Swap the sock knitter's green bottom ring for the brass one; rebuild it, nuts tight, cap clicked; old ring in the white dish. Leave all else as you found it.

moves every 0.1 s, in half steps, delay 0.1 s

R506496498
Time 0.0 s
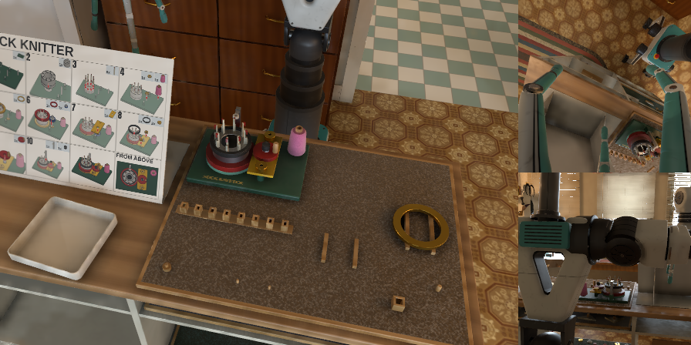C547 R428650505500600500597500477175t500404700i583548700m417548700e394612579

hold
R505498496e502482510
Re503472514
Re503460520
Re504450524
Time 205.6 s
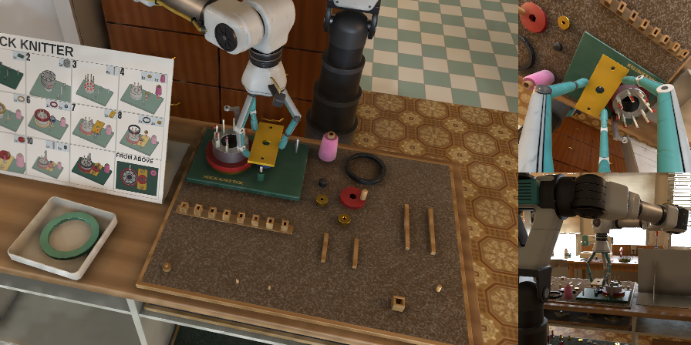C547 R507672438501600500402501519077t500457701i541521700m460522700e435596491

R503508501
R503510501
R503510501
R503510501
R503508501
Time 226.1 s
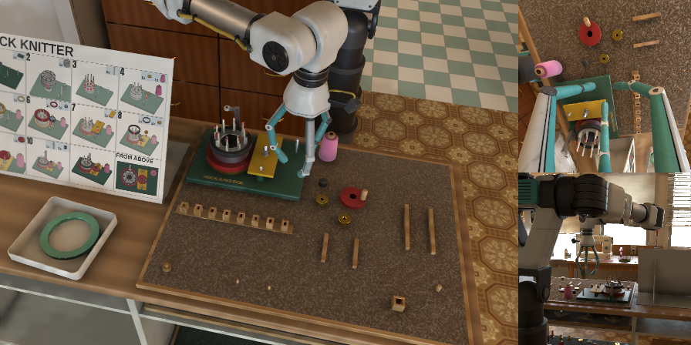C547 R527668416500600501424500435042t500473699i524513699m477514699e456594468

R605528432
R589544442
R568560458
R540560475
R519548489
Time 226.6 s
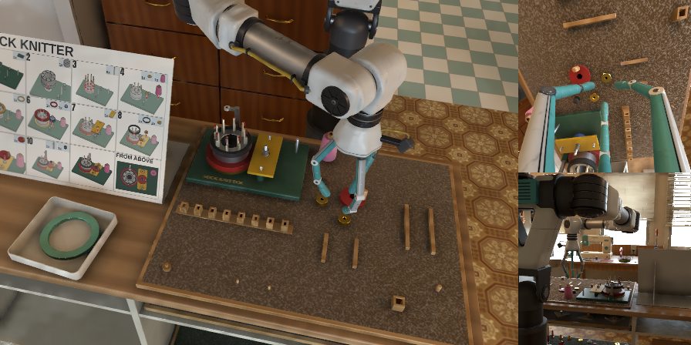C547 R548676401500600501424500435045t500471699i525515700m475515700e478598456

R506526498497502499500
hold
hold
R503498501500500500500
hold
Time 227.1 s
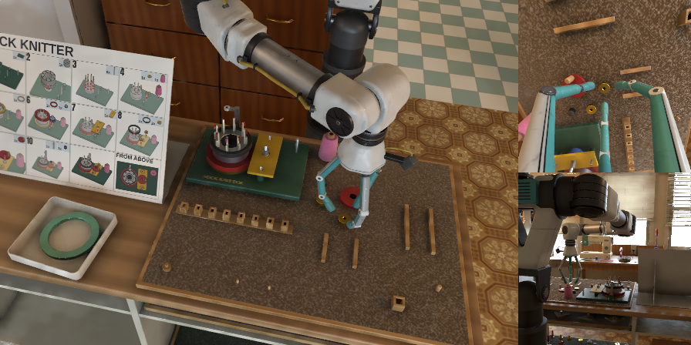C547 R550683400500600500423500436045t500471699i525515700m475515700e480602455

hold
hold
R503512503t500504501i495497500m505497500
R503524503
R503532503t500505500i495497500m505497500
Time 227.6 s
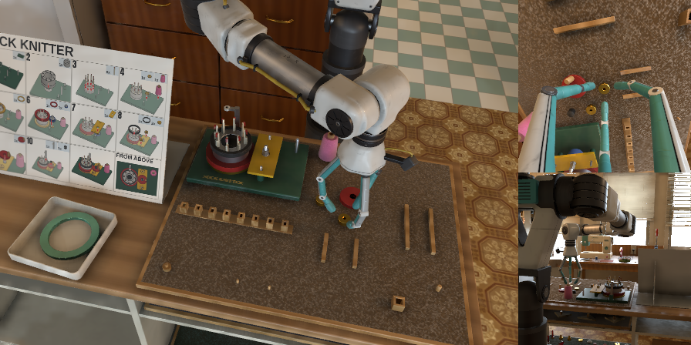C547 R550685400500600500423500436037t500474700i521512700m479512700e481603456

R503530503t500506500i495497500m505497500
R503520503500498500500t500506500i495497500m505497500
Rt500505500i495497500m505497500
Rt500506500i495497500m505497500
Rt500506500i499499500m501500500
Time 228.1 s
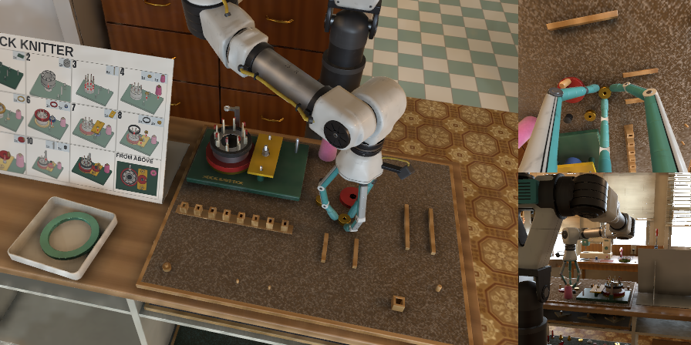C547 R550689400500600500424500435023t500482700i516509700m484509700e482605456

Rt500502499i496498498m504498498
Rt500506497i490494496m510494496
Rt500510496i484491494m516490494
Rt500513496i483490494m517490494
Rt500512496
R501496502m516491494
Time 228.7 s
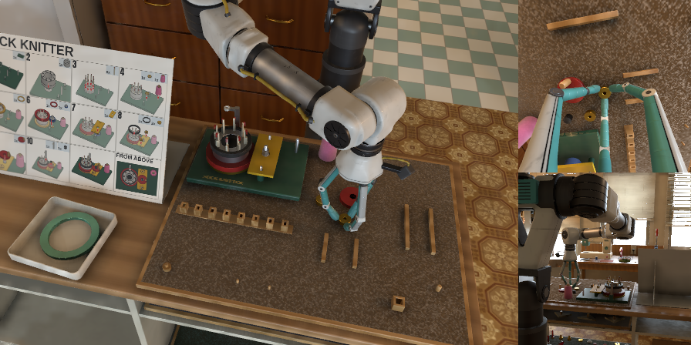C547 R550689400500600500424500435020t500484699i514508699m486508699e482605456

R499482504500498500500
R495468510500494500500
R481458528500476500500
R463460552500456500500
R444464574500434500500
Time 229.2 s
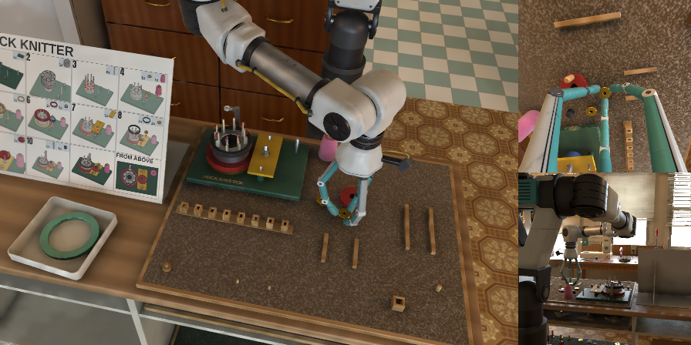C547 R548684403500600500430500429020t500484699i514508700m486508699e476602458

R431466591500420500500
R426468600501414502500
R424468602501410502500
R424468602503410501500
R424470602503410501500
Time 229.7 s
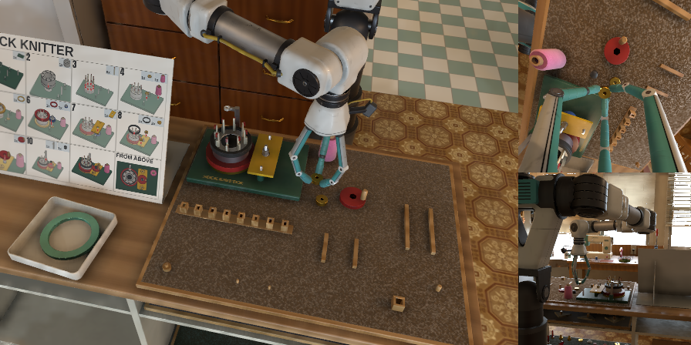C547 R534678421500600499477499403020t500484699i514508700m486508699e458597467

R422470603503410501500
R424470600503410501500
R432476593503418501500
R444486580503430501500
R462504554503452501500
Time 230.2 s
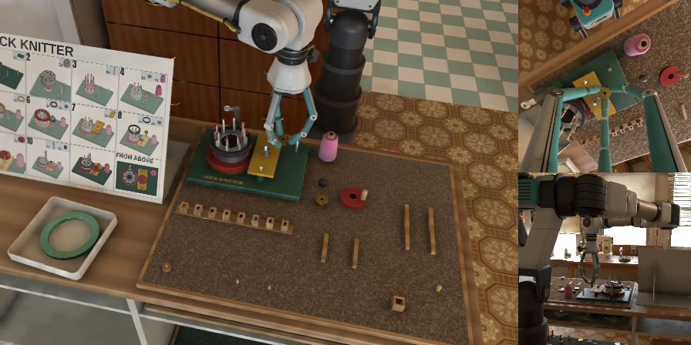C547 R517672442501600499543499410020t500484699i514508700m486508699e439592484

R481516530503472501500
R494518513t500508498i488493496m511493496
hold
hold
hold
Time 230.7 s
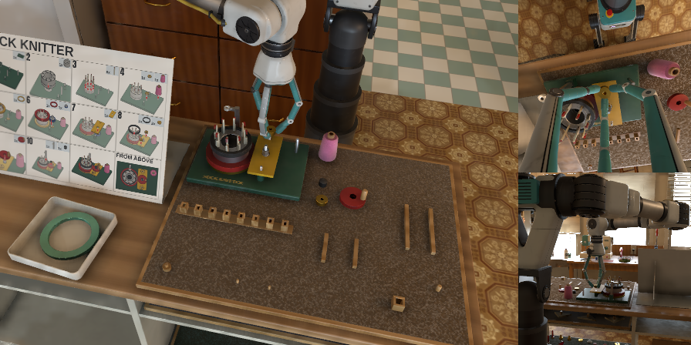C547 R512674450500600500562500422020t500484699i514508700m486508699e434592491

hold
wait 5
R502498499501500497500
R501500497
hold
R503502501502500499500
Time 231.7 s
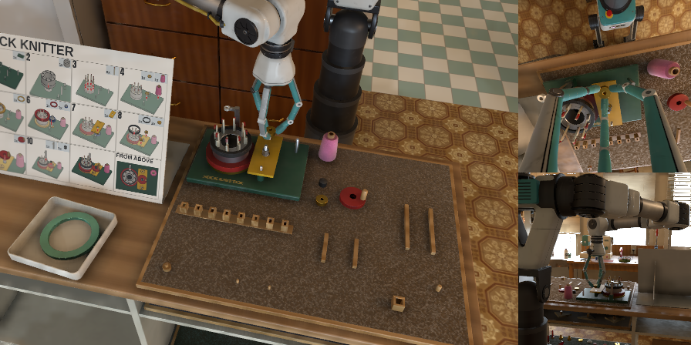C547 R512675449501600501562500422020t500483699i514508700m486508699e434592491

R503506501
R503508501
R503508501
R503508501
R503510501
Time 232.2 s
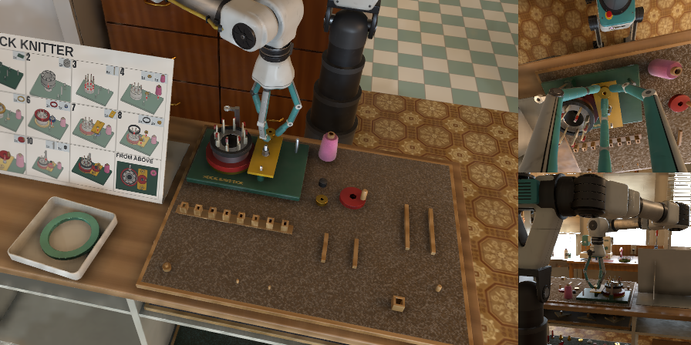C547 R512676449502600502562501422020t500483699i514508700m486508699e434593491

hold
R503498501
Rt500511496i486492494m513493495
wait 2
Ri486492495m512492496
hold
Rt500510497i487492495m511493496
R503498501498504501500t500509498i489493496m510494497
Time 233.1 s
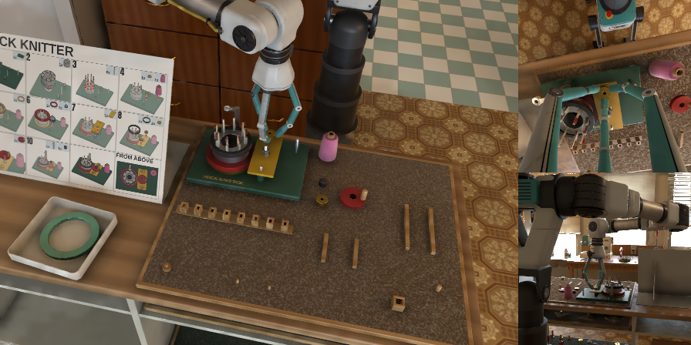C547 R512677450502600502562501422020t500483699i514508699m486508699e435594491

R501498504497510503500
R501500504495520504500
R501500504497532503500t500509497m510493496
R503500503498560501500
R503500503500594500500t500510497i486493495m511491496
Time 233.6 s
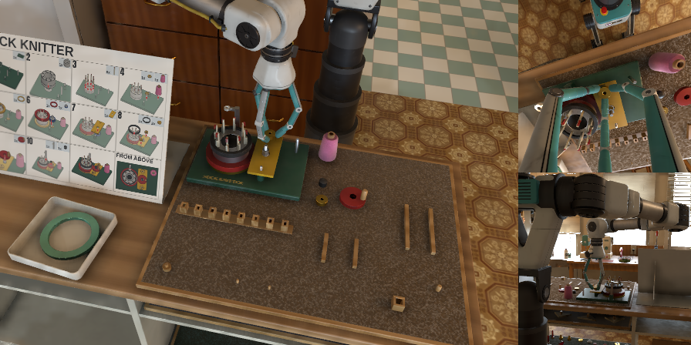C547 R512677450500600500545500411020t500483699i515507699m486509699e435594491

R503500503500622500500t500509498i487494496m510492497
R503498501500634500500t500510497i486493495m512491496
R503500501500638500500t500511496i485491494m514490494e498512507
R504500501500640500500t500512496i484490494m516489494
R504500501500640500500m515489494
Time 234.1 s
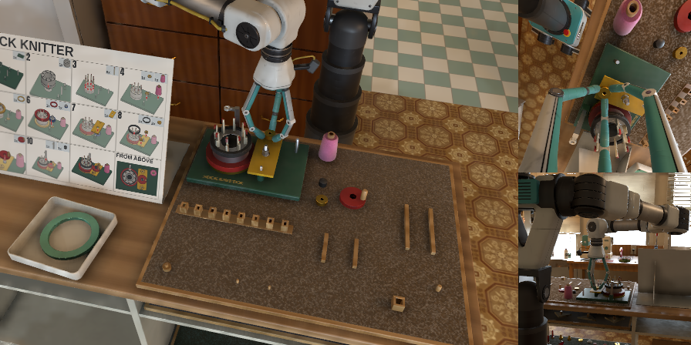C547 R512677450500600500451500413020t500484699i514508699m486508699e435597492

R504500501500640500500
R504498501499640498500
R504498501500640500500
R504500501498640501500e498512507
R504500501498640501500
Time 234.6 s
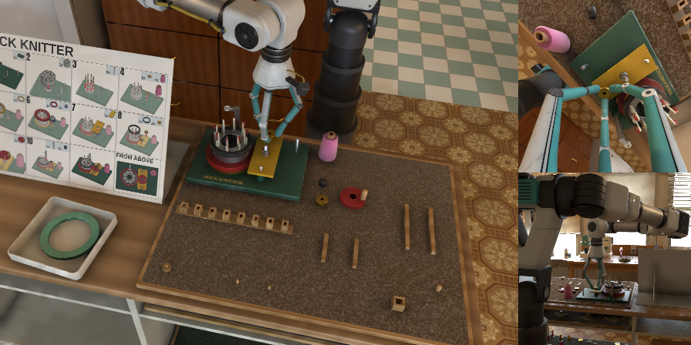C547 R512677450500600500401500490020t500484699i514508699m486508699e435600493

R504498499498640501500
R504500499500640500500
R504500499500640500500
R504500499500640500500
R502498499498638501500e498514511
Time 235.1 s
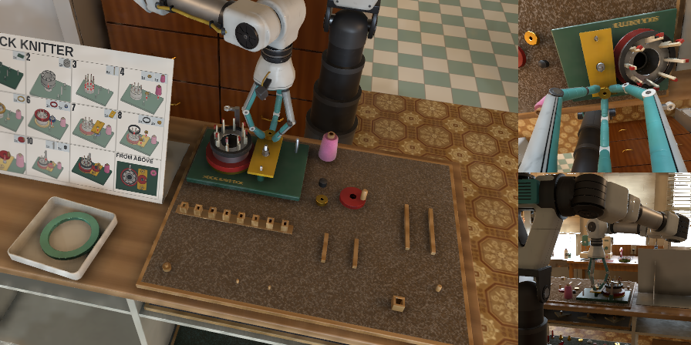C547 R512677450500600500443500582020t500484699i514508699m486508699e435604493

R502500499498638501500
R501500497498640501500
R501500497500640500500
R502500499500640500500e498516511
R500500500500640500500
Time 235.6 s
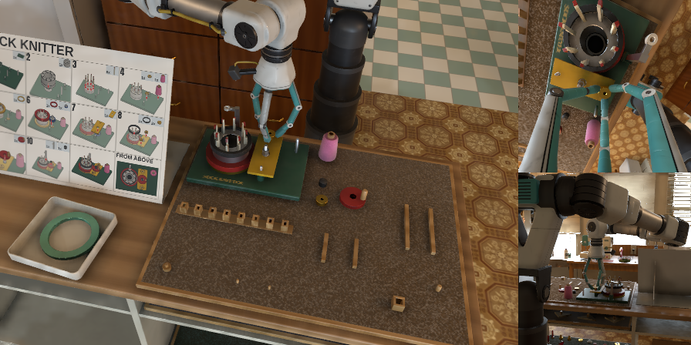C547 R512677450500600500543500590020t500484699i514508700m486508699e436608495

R500500500498640501500
R500500500498640501500
R500500500500640500500
R501500502500640500500
R501500502500610500500e501512508
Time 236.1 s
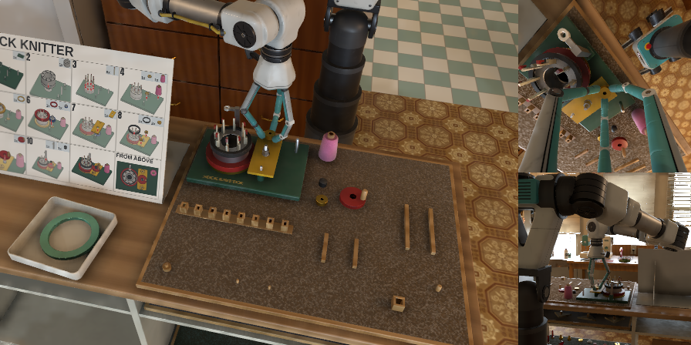C547 R512677450501600500600499496020t500484699i514508700m486508699e437613497

R501500502501564502500
R501500502500526500500
hold
hold
Rt500511497i484491494m514489494
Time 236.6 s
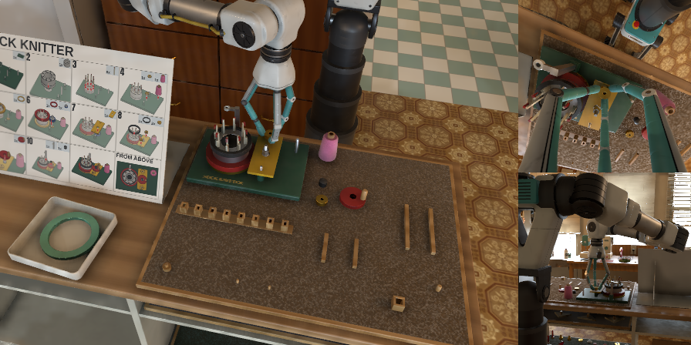C547 R512677450501600500595499468020t500484699i514508700m486508699e437614497

R501500502501490502500t500505499i492496498m507495498
R501500502501478502500t500499500i500500501m500500501
R503498501499454503500i501500500m499500500
R503496501499430503500t500498500i502500500m499501500
R504492501499398504500t500498500i502500499m499501499
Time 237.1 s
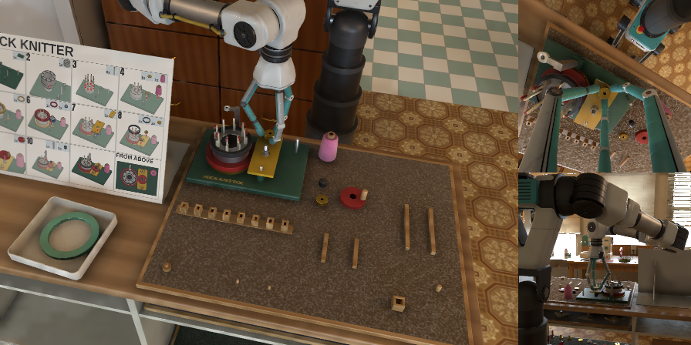C547 R512678450500600500600500491024t500482699i516510700m484509700e437613496

R504490501500376506500t500497500i502500500m498501500
R504492501502360506500t500499500i501500500m498501500
R504494501503356503500i502501500m498501500
R504496501504354501500t500499500e492472496
R503496501504354501500
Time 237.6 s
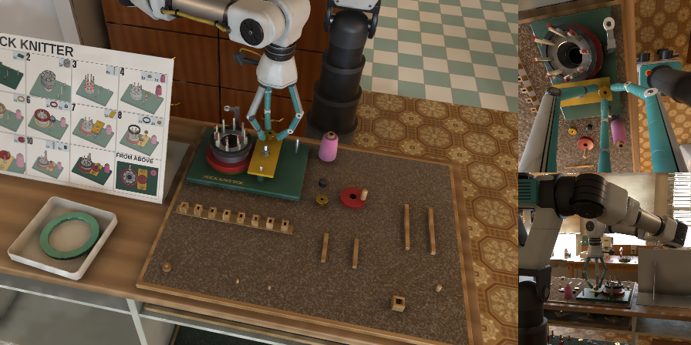C547 R512676450497600499568502573029t500480699i518510700m482510700e437610494

R503498501503354501500
R503498503503354501500
R503498503503354501500
R503498501503354501500
R503498501505354502500e493478498
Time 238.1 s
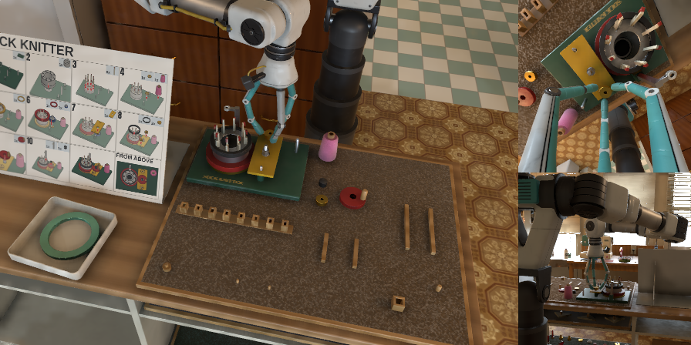C547 R512676450498600499455500589030t500479699i519511700m481511700e436604492

R503496501505354502500
R505496502503354501500
R503498503503354501500
R501498504504354501500
R503498501504356501500e494476500
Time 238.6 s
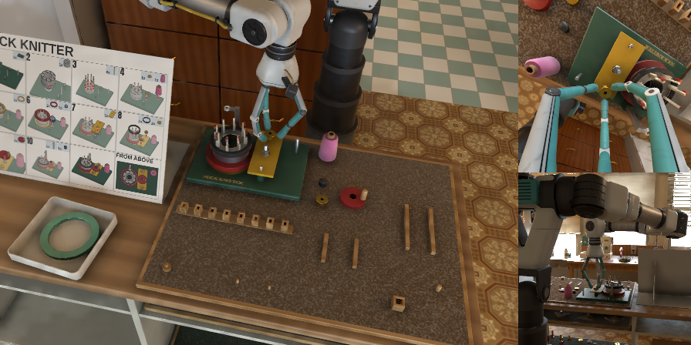C547 R512676450497600499400497499030t500479699i519511700m481511700e436600491

R503498501504356501500
R501498502503354501500
R501498502503354501500
R501498502503354503500
R501498502505354502500
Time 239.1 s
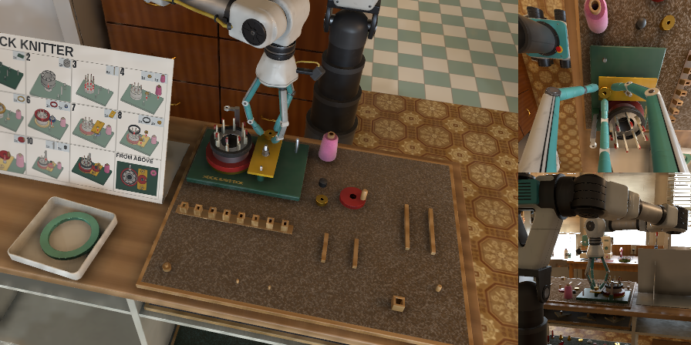C547 R512676450498600499446498416030t500479699i519511700m481511700e435596491

R503500501505354502500
R501504502504354501500e498480501
R500504500503362501500
R500504500503404501500
R503500501500450500500
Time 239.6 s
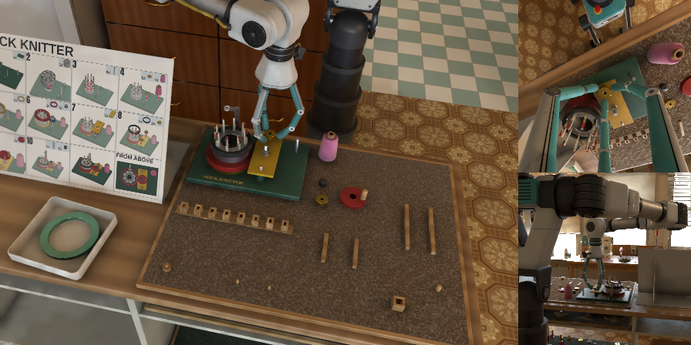C547 R512677450497600499549500413030t500479699i519511700m481511700e435593490

hold
R503498501500496500500
hold
hold
R501498502500506500500t500502501i496498500m503498500
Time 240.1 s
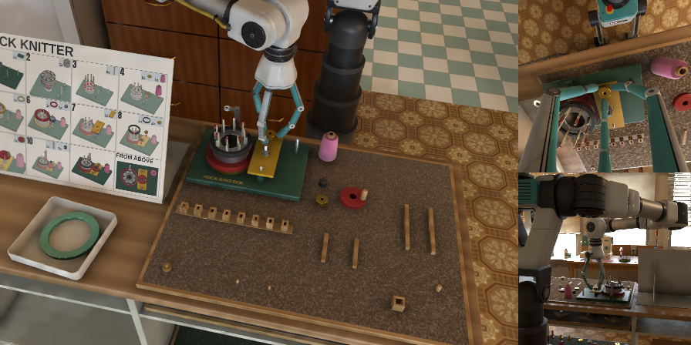C547 R512677450498600499560501420030t500479699i519511700m481511700e435592490

R501498504500514500500t500504501i495497500m505497500
R503498503500526500500t500505500i495497500m505497500
R503498503500542500500t500506500i499500500m505497500
R503498501498574501500t500502499i499500499m501500499
R503498501498604501500t500505498i492496497m507495497
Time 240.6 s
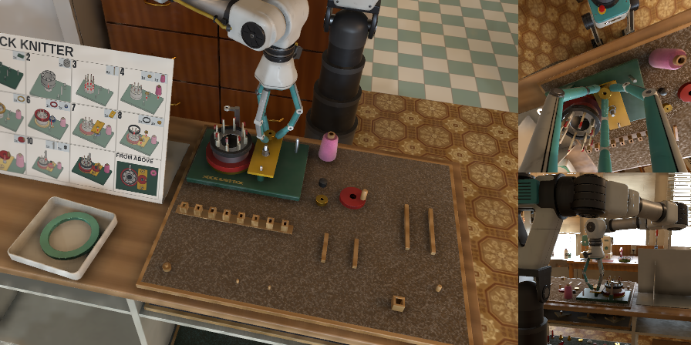C547 R512677450498600499537500407023t500484700i516509700m485510700e435593490

R504498501496626499500t500509497i486492495m512491495
R504498501496634499500t500509497i486493495
R504498501496636499500
R504498501496638499500t500511497i485493495m513492495
R504498501496638499500m514492495e496510508
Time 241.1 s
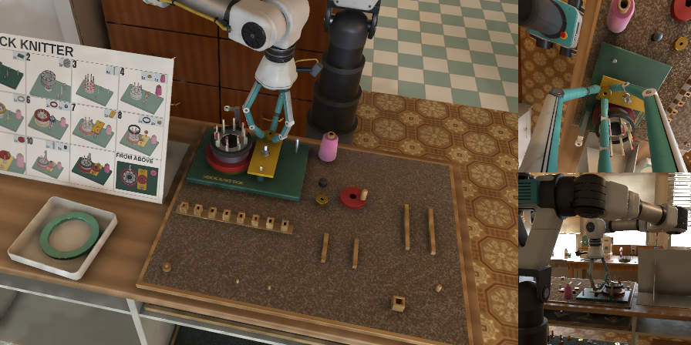C547 R512678450497600500452498412020t500484699i515508700m486508700e436596490

R503498501496638499500t500512496i484492494m516491494
R502498499496636499500i483491494m517491494
R502498499496638499500
R502498499496638499500
R502498499496638499500
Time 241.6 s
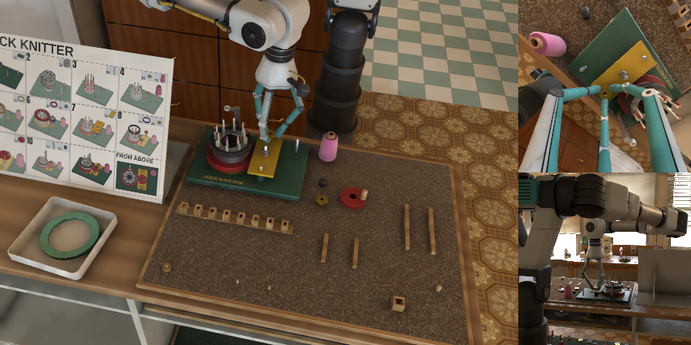C547 R512678450497600499400497498019t500485699i515508700m486508699e436600491

R502498499496636499500
R502498499496638499500e497512510
R500498500496638499500
R500498500496638499500
R500498500496636499500
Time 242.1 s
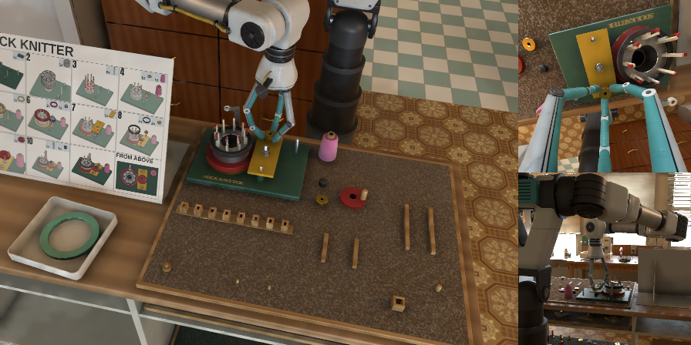C547 R512678450498600499448499586019t500485699i515508700m486508699e436603492

R500498500496636499500
R501498502497638499500
R501498502498638501500
R501498502498638501500e502516506
R501498502496638501500
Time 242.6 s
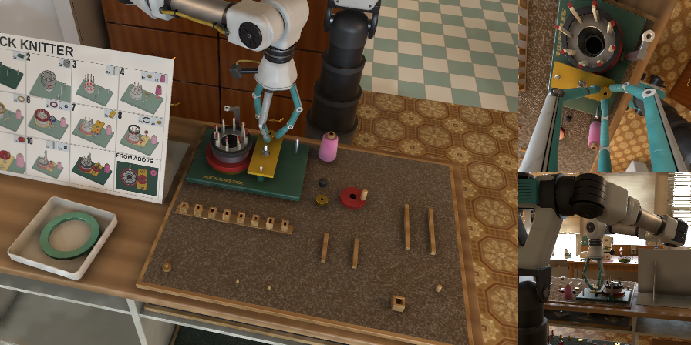C547 R512678450498600500557502582019t500485699i515508700m486508699e437609494

R501498504496638499500
R501498504496636499500
R501498504496636499500
R501498504496630499500
R503498503498592501500
